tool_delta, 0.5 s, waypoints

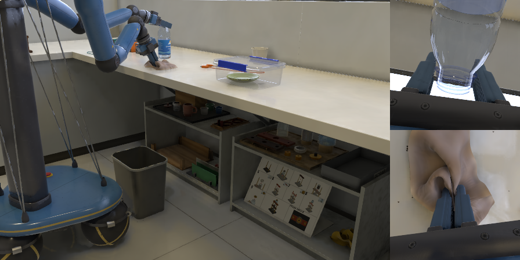R -198 320 1940, 39 89 25, 75 -46 47, 8. L -161 155 2248, 79 34 51, -54 0 84, 55. Base. Camera 1091, 0 33 94, 100 0 0

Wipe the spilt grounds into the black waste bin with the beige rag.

R503448480503500498496 L500500501500500500497 B500500500
